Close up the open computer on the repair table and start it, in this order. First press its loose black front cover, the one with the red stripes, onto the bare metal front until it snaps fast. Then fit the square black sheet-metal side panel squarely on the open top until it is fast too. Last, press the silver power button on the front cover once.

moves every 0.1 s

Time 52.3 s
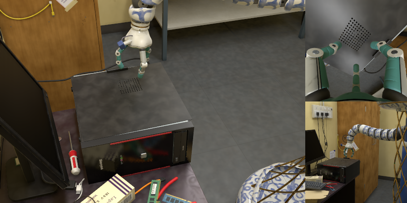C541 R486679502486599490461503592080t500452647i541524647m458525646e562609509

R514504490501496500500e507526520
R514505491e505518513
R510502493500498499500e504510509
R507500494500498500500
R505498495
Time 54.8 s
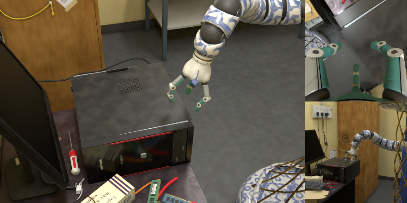C541 R527686466473596493431486571080t500452647i541524647m458525646e581634525

hold
R500501500
R498508499
R496515499
R494515498
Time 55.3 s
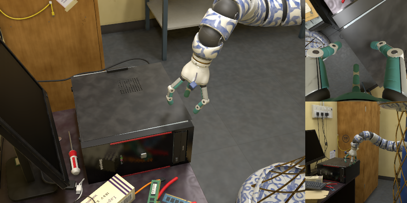C541 R526689466474596492431487571080t500452647i541524647m458525646e581636524

R492510497
R493505496
R494502495500501500500
R495500495
R495499495500502501500
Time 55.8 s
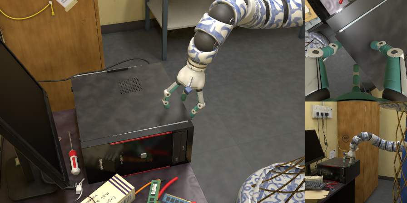C541 R523691464474596493431487571081t500451647i541524647m458524646e580637521

R496498495
R496499496
Rt500501500m501500501
R500499499500500500500
R505496501
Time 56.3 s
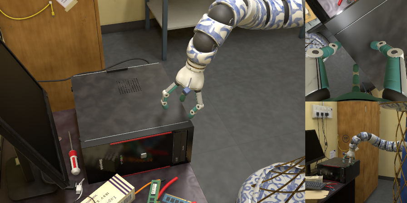C541 R523691464473596493432486572081t500451647i541524647m457524647e580637519

R510493502m503500500
R509483502
R502476502m501500500
R481478506501500499500
R461487510501500498500m499500500
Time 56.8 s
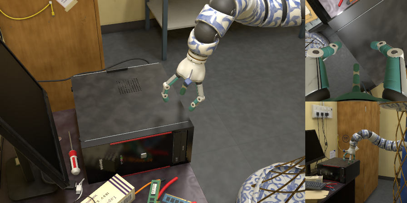C541 R521683465473596493432486572079t500452647i541524647m459524647e579634521

R448495513
R444498514501500498500
R446499514
R450500513501500499500
R453502512501500499500e481489470
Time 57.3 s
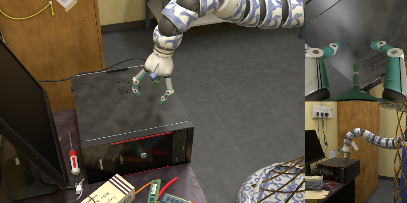C541 R500683471477597493431489572080t500452647i541524647m458524647e570628510

R455503512501500499500e475490471
R455503512e471491476
R456504511501500500500e469489480
R457504511501500500500e467485484
R462501509501500500500e468482488
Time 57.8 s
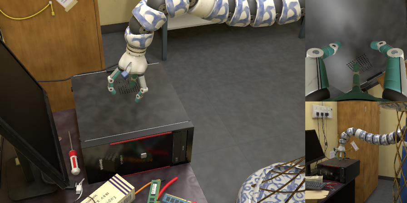C541 R479685476480598494431490572080t500452647i542524647m458524647e558623499

R477501507
R489498503
hold
hold
R501500500
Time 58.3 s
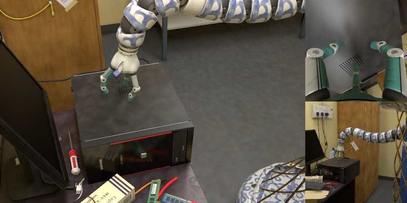C541 R474685478480598495431490572080t500452647i542524647m458524647e553619498

hold
hold
R501505499
R501510499
R501513500
R501513500
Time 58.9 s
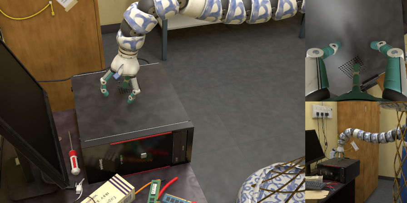C541 R474688478480598495431490572080t500452647i542524647m458524647e553621498

R502511500
R502513499
R501514500
R501515500t500498501
R499500500500500500500t500498501m500497502
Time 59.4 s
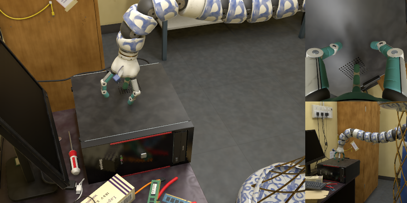C541 R474689478481598495432490572079t500454646i542524647m459526645e552620497

hold
Rm499496502
Rt500499501
Rm500498501
R501501499
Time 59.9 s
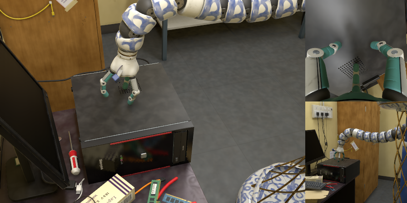C541 R474688478481598496432490572079t500452647i542524647m459524647e552619497

R501500499
R501499499
R501498499
hold
R501496499
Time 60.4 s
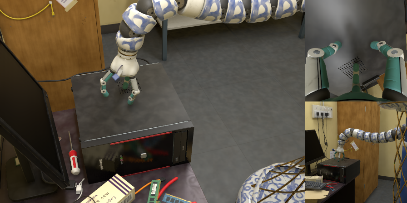C541 R474688478481598496432490572080t500452647i542524647m459523647e552620497

R501491499t500500499m499499500
R501484500
R501479500m500501499
R501480500m500502499
R501487500
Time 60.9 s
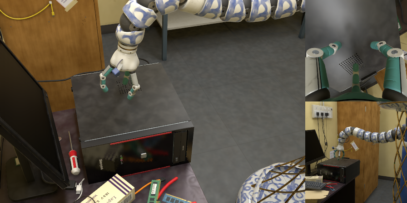C541 R474682478480598495432490572080t500452646i542524647m459523647e552618498

Rm500501500
hold
hold
R507489480500500504500t500495500i504503500m496502500
R513479459500501507500t500484500i515509500m486508500
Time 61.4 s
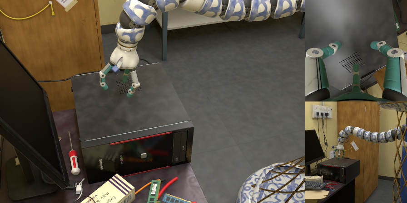C541 R474680477479598495432489572081t500451646i542524647m458524647e552617497

R520474442500501512500t500472500i524514500m476514500
R523477438500502515500t500473501i526515500m474515500
R523482435500502518500
R522486434500502519500t500491499
R523492434500502518500
